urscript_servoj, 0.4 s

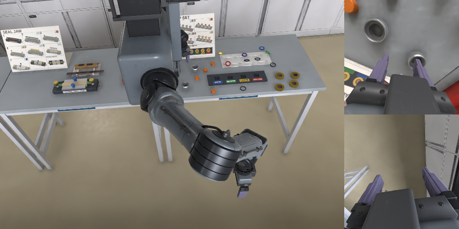R joints -40 122 7 129 -47 -2 142, 323 -382 259, 0 0 -100, 0 -100 0, 94. L joints 5 3 90 89 -63 -95 -95, 140 615 67, 0 0 -100, -93 -38 0, 59. Torso joints 630. Base. Camera 112 -843 1265, -4 64 -77, 100 -2 -6
servoj([-0.6987, 2.1210, 0.1277, 2.2601, -0.8173, -0.0436, 2.4775]) # right
rq_move(0) # right
servoj([0.0849, 0.0532, 1.5701, 1.5602, -1.1012, -1.6633, -1.6543]) # left
rq_move(94) # left
set_torso([0.630])
set_base([0.000, 0.000, 0.0000])

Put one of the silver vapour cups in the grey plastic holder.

servoj([-0.6989, 2.1220, 0.1283, 2.2594, -0.8178, -0.0432, 2.4780]) # right
servoj([0.0462, 0.1447, 1.7053, 1.4672, -1.1307, -1.6435, -1.7571]) # left
set_base([0.000, 0.000, -0.0001])
